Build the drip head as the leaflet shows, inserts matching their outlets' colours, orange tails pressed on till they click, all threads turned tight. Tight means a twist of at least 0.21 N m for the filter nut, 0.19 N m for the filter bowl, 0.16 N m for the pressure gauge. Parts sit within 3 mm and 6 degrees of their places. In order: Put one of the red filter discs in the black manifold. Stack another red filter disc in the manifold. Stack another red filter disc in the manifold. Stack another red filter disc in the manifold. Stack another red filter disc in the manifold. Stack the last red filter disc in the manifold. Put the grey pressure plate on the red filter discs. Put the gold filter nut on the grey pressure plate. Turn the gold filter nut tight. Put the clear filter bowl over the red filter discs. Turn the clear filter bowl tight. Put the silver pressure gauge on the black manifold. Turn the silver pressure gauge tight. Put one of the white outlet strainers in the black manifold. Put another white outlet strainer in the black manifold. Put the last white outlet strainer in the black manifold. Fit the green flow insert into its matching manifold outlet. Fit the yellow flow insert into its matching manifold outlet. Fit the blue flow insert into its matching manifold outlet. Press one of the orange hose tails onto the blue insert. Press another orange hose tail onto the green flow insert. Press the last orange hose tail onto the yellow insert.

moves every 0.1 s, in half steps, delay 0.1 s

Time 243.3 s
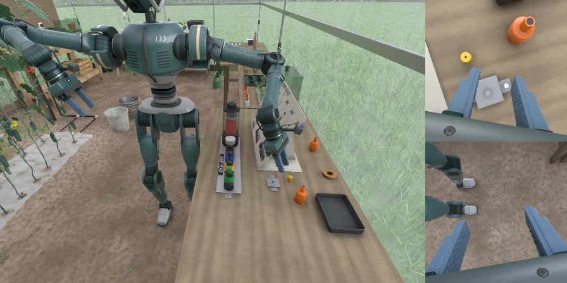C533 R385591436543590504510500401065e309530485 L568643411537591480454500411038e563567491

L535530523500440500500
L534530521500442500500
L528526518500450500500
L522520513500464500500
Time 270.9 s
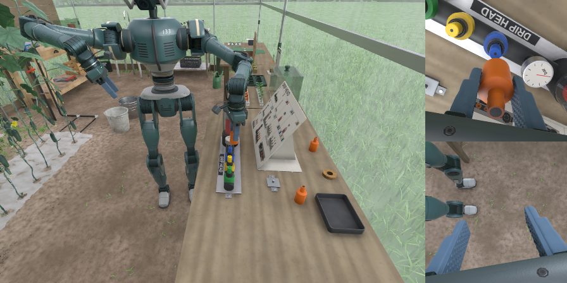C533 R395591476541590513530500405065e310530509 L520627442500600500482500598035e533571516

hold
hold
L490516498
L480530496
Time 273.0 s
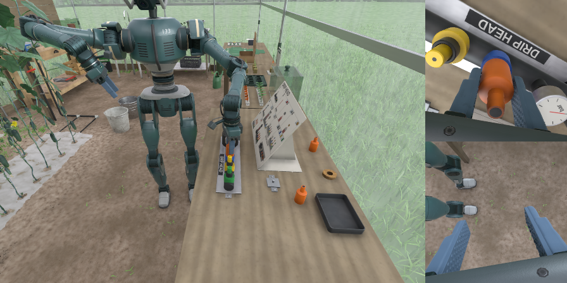C533 R395591477541590513530499405065e310530509 L517642441500600500482500598035e528577514

hold
L504520502
L504504502501500502513
L503500500
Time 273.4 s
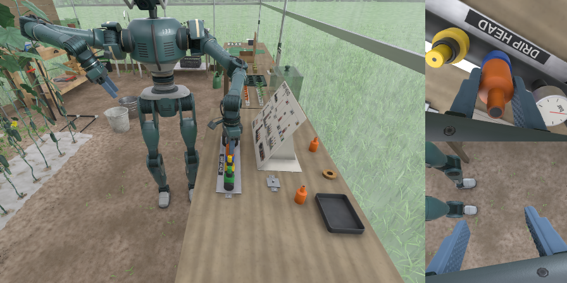C533 R395591477541590513530500405065e310530509 L517643441500600500482500598040e529577515

hold
hold
L500494500
L502478499
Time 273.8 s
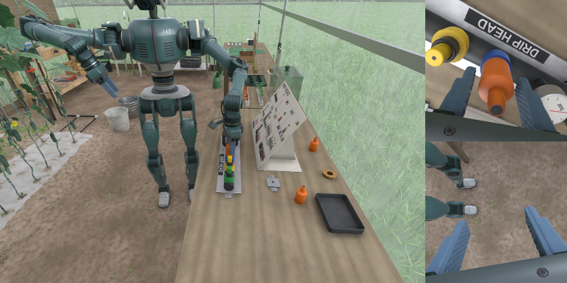C533 R395591477541590513530500405065e310530509 L517642441499600500482500598048e529577515

L500454500
L500434503
L504426505
L517438517
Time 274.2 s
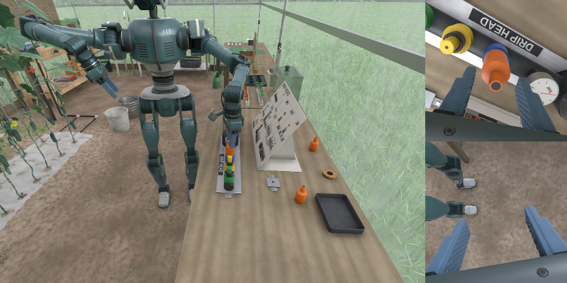C533 R395591477541590513530500405065e310530509 L517629442500600500482500598048e532572515

L534458534
L555482555
L568496571
L570508582500500500500
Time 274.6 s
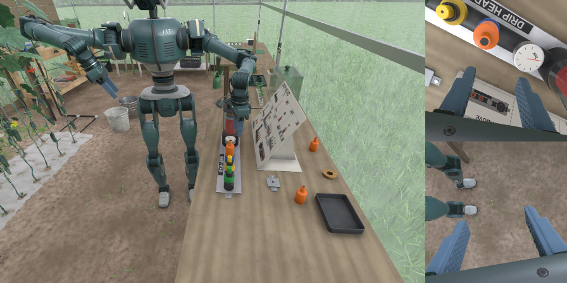C533 R396591477541590513530500405065e310530509 L528624452499600500482500598048e543569526

L567512588
L558518590
L549520585
L536518570
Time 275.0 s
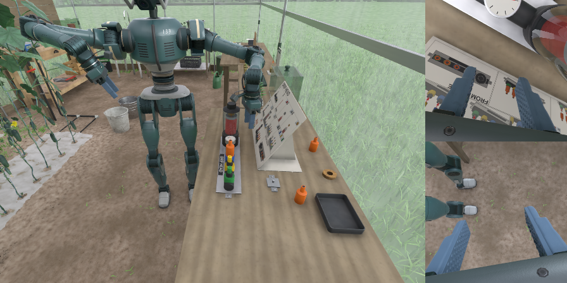C533 R396591477541590513530500405065e310530509 L541627471499600500482500598048e554568546

L524512550
L514508525
hold
hold
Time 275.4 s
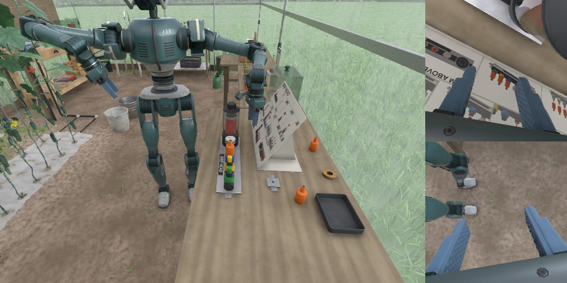C533 R396591477541590513530500405065e310530509 L545629478499600500482500598048e556566552

hold
B501500500
B509499496
B524497489
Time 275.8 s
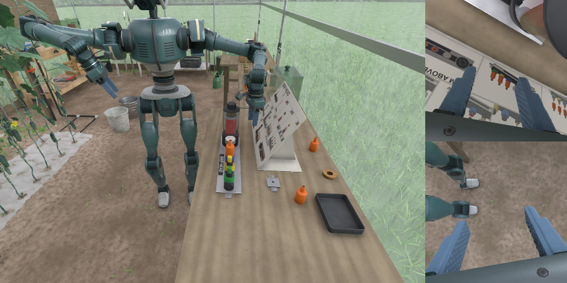C533 R395590476541590513530500405065e310530508 L545629477499600500482500598048e556566551

L499502496 B539495482
L498504494502500499500 B550493478
L499502496 B554492476
B551493476
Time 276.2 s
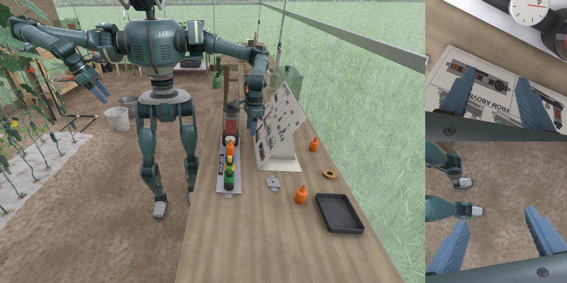C533 R389591457542590510524500403065e306530496 L538629449500600500488500599048e554566523

B543494480
B529496487
B513499494
B508502496
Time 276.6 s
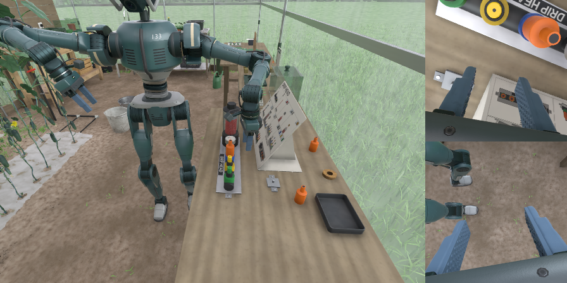C533 R384591444542590509520500402065e303530487 L532629430500600501493499600048e552566503

B518506492
B534510485
B547512479
B554513477
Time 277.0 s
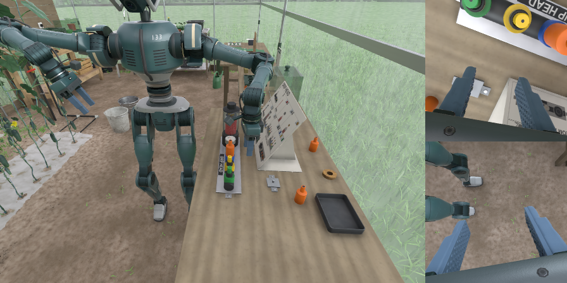C533 R384590437542590507517500401065e304530483 L532629418500600500496500600048e553566493

B552513478
B547512480
B535509484
B520506491
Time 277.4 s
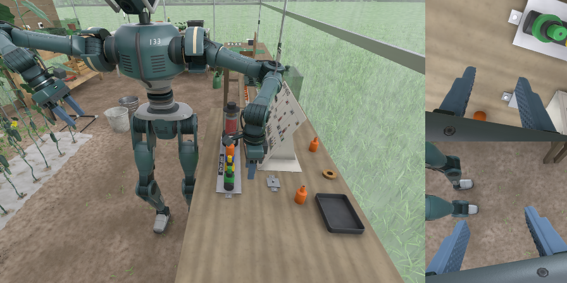C533 R383591416543590504510500400065e307530467 L530629386500600501503499600048e556566457

hold
hold
hold
hold
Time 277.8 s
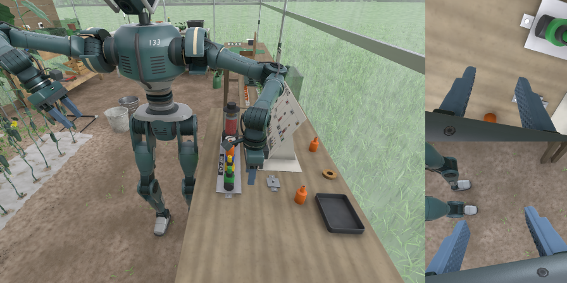C533 R383591416543590504510500400065e307530466 L529629386500600500503500600048e556566455

hold
hold
hold
L525506505500500500510
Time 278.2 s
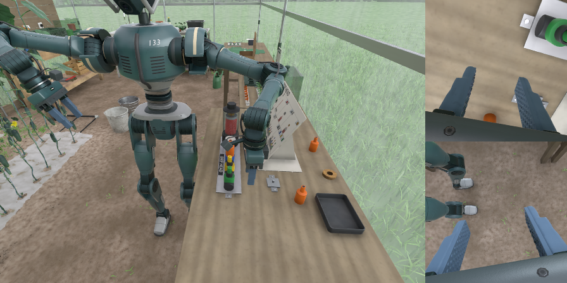C533 R383591416543590504509500400065e307530466 L529629385500600500503500600048e556566455

L555512506
L586518511500496500500
L604522514500494500500
L615526518500492500500
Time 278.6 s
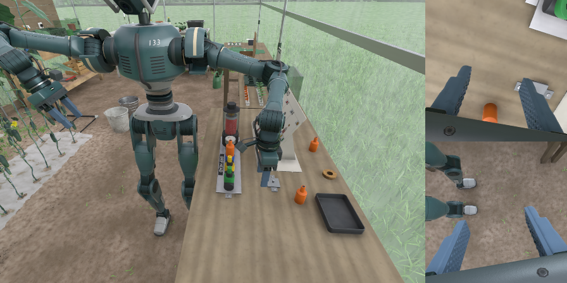C533 R383591416543590504509500400065e307530466 L546633387500600501501499600058e559565460

L615526515497492500500
L616526516499492498500
L610524514500492500500
L588520511500492500500
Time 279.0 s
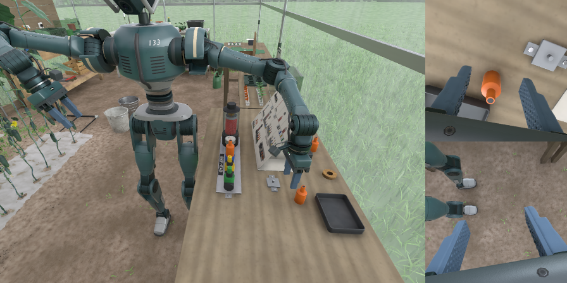C533 R383591416543590504509500400065e307530466 L568638390500600500495500600058e560564463

L562516508499494498500
L532508504
hold
hold
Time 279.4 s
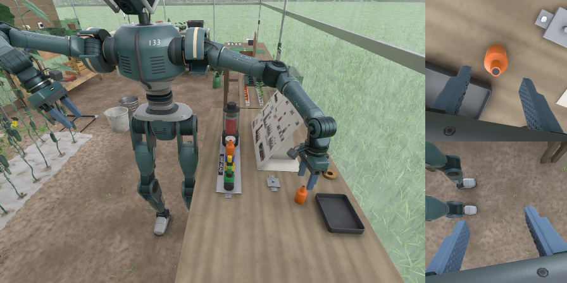C533 R383591416543590504509500400065e307530466 L580640392500600500492500600058e559566462

hold
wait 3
L500500503
hold
hold
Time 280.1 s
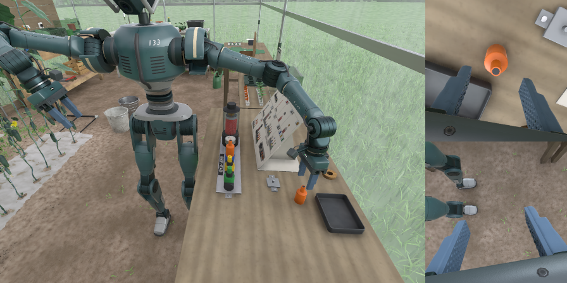C533 R383591416543590504509500400065e307530466 L580640392500600500492500600058e559566462

hold
L499524498
L500550497500500500491
L500562497
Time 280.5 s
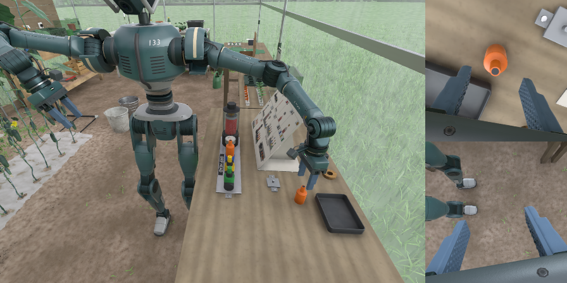C533 R383591416543590504509500400065e307530466 L580642392500600500492500600058e559566462

L502562499
L500556500
L500548500
L500528500
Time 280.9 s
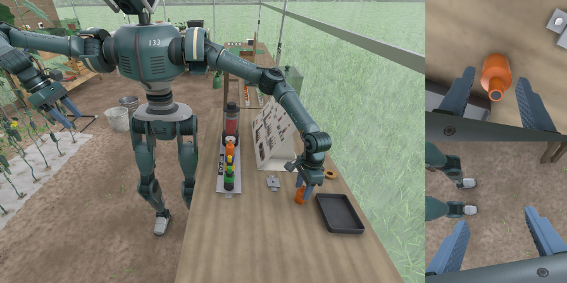C533 R383591416543590504509500400065e307530466 L580655392500600500492500600049e556572458

L500508500
hold
L500500500500500500475
hold
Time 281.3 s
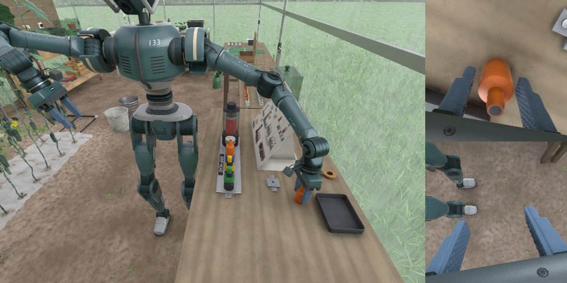C533 R383591416543590504509500400065e307530466 L580659392500600500492500600048e554574457

hold
hold
hold
hold
L498474501
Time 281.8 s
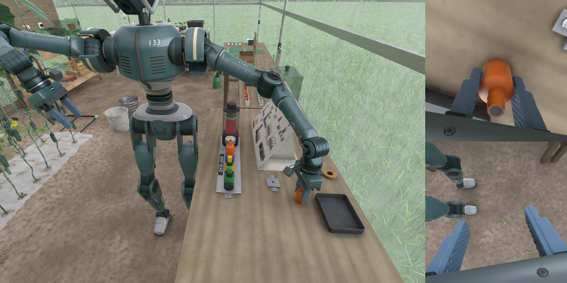C533 R383591416543590504509500400065e307530466 L580659392500600500492500600034e554574456

L490446503
L465426511502498499500
L436420518503496500500
L416428524501494502500
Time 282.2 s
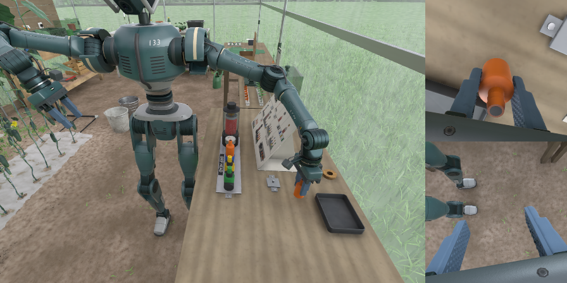C533 R383591416543590504509500400065e307530466 L576649393501600500491500600034e558568462

L403436528501494502500
L395448531501494502500
L393456531501494502500
L387466531501494502500
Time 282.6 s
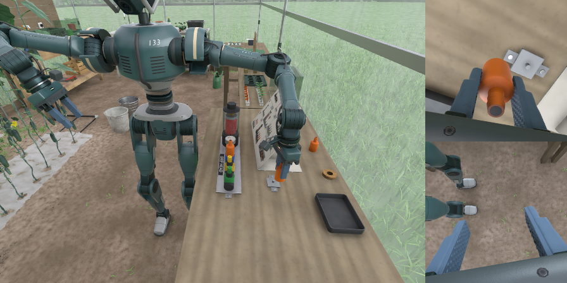C533 R383591416543590504509500400065e307530466 L553634399501600500487500599034e563559472

L384476530
L387482531501496502500
L394486530501494502500
L411488526
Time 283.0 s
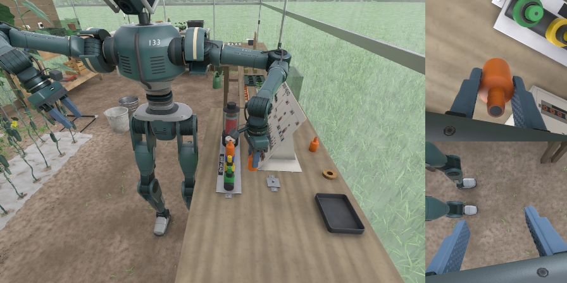C533 R383591416543590504509500400065e307530466 L529628406500600500483500599034e563559471

L435492516500498500500
L467496507500498500500
hold
L500500500
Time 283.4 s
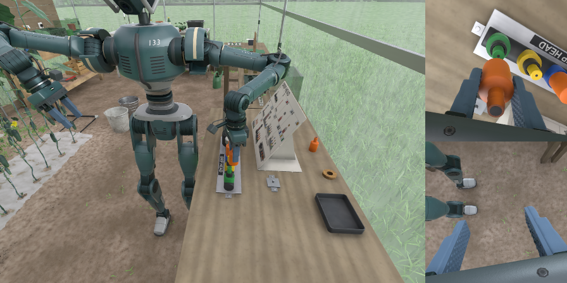C533 R383591416543590504509500400065e307530466 L518627410500600500481500598034e562561469

hold
L497502500
L487512498
L479526494e494512484
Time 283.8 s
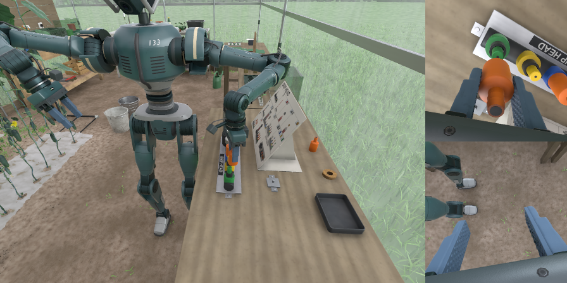C533 R383591416543590504509500400065e307530466 L517627409500600500481500598034e562561469

L485538495e494510484
L495542497
L500538500
L501530502
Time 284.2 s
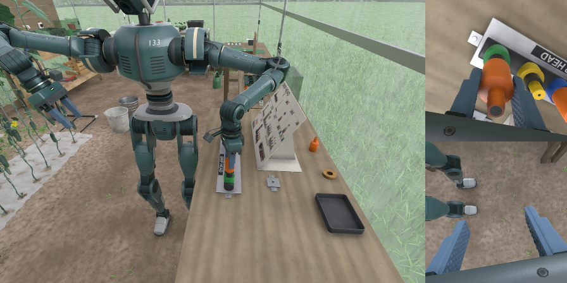C533 R383591416543590504509500400065e307530466 L514635409500600501481499598034e561564466

L501526502
L500524500
L499522498
L499522498
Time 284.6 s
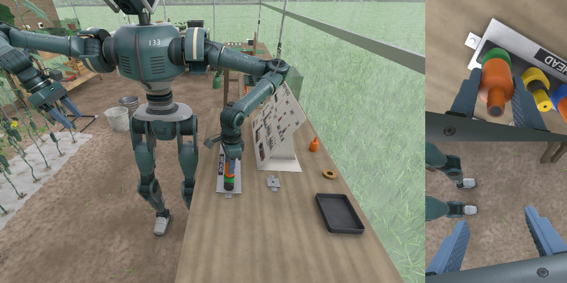C533 R383591416543590504509500400065e307530466 L514642409500600501481499598034e560566465

L500522500
L500530500
hold
L500530500
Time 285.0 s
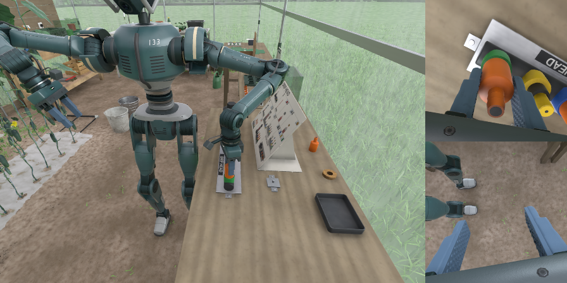C533 R383590416543590504510499400065e307530466 L514642409500600500481500598034e560566465

hold
hold
L500516500
L500504500500500500514
L499500498
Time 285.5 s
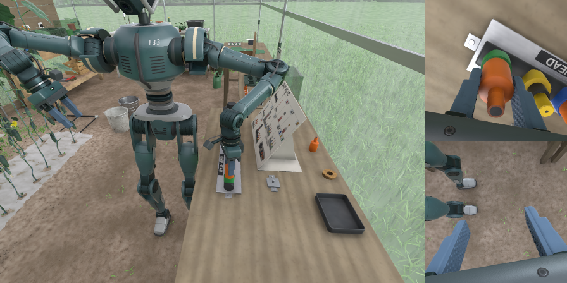C533 R383591416543590504509500400065e307530466 L514642409500600500481500598039e560566465

hold
L500496500
L500494500
L502472499
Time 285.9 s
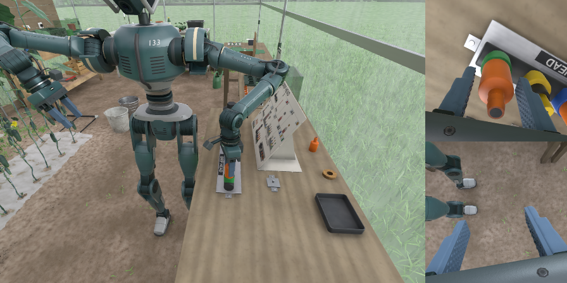C533 R383591416543590504509500400065e307530466 L514642409500600500481500598048e560566465

L500446500
L501434502
L507436502
L531458500501496502500
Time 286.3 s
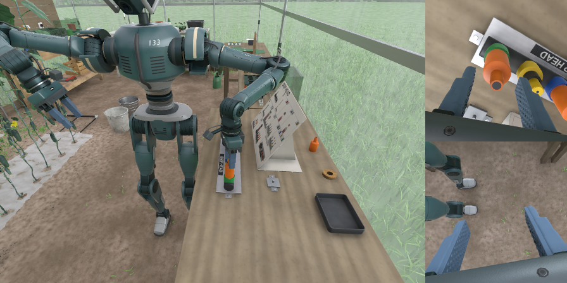C533 R383591416543590504509500400065e307530466 L515631409500600500481500598048e561563466

L561480495501492502510
L593496495500488500500
L613502493500484500500
L621506491500482500500
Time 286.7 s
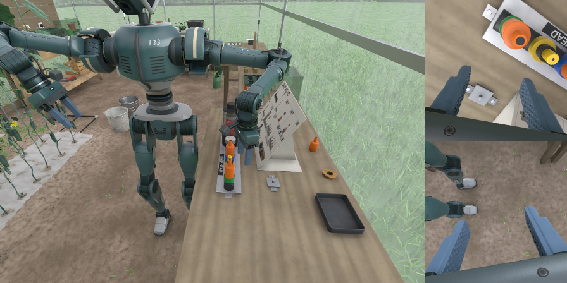C533 R383591416543590504509500400065e307530466 L530627408500600500474500597058e564558472

L623508490500482500500
L624512492500482500500
L624512494500482500500
L622512498499482498500
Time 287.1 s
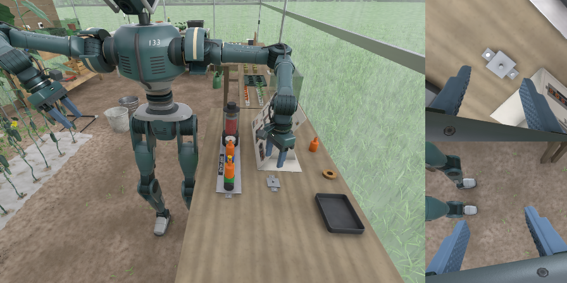C533 R383591416543590504509500400065e307530466 L557629406500600501461499592058e565554478

L623514503499482498500
L621514510500482500500
L618516521500480500500
L606516544499482498500
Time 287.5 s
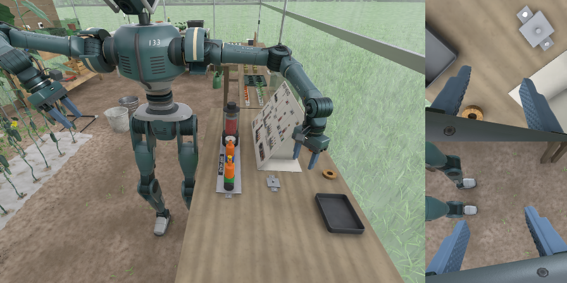C533 R383591416543590504509500400065e307530466 L584632407499600501449499586058e565555477

L588516567499482498500
L574514587499482498500
L560516601500482500500
L552514611500482500500
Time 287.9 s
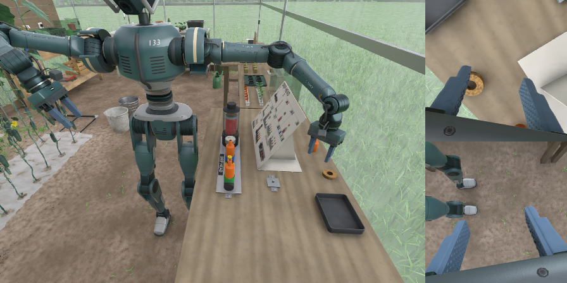C533 R383591416543590504509500400065e307530466 L603635423499600500437500578058e565552480

L546512610500482500500e499460543
L543512613500482500500e497466539
L542512614500482500500e496470532
L540512615500488500500e496478527
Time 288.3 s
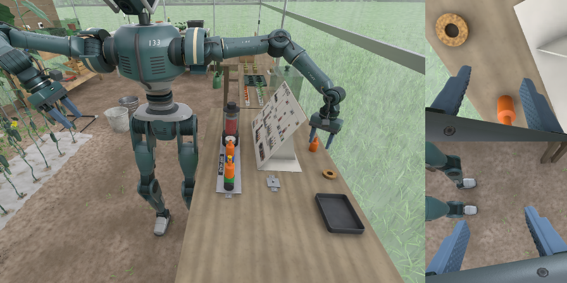C533 R383591416543590504509500400065e307530466 L613638447499600500427500568058e565544489

L538512609500492500500e496490527
L531510589
L522506563
L510504533
